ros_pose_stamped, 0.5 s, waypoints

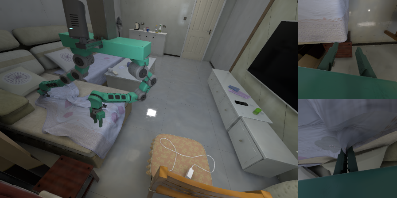R 31 -974 446, -6 -66 -75, 100 -10 0, 5. L 310 32 637, 17 -6 -98, 32 95 0, 50. Base. Camera 715 488 1334, -76 -16 -63, -27 96 9
right_pose: {position: {x: 0.0311, y: -0.9738, z: 0.4464}, orientation: {x: 0.691, y: 0.628, z: -0.264, w: 0.240}}
right_gripper: {position: 0.0047}
left_pose: {position: {x: 0.3103, y: 0.0323, z: 0.6372}, orientation: {x: 0.159, y: 0.983, z: -0.015, w: 0.087}}
left_gripper: {position: 0.0502}
base: {forward: 0.0000, left: 0.0000, turn_left: 0.000}

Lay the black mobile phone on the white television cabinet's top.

right_pose: {position: {x: 0.0398, y: -0.9870, z: 0.4771}, orientation: {x: 0.683, y: 0.631, z: -0.268, w: 0.251}}
right_gripper: {position: 0.0000}
left_pose: {position: {x: 0.3104, y: 0.0323, z: 0.6372}, orientation: {x: 0.159, y: 0.983, z: -0.015, w: 0.087}}
base: {forward: -0.0002, left: 0.0000, turn_left: 0.000}
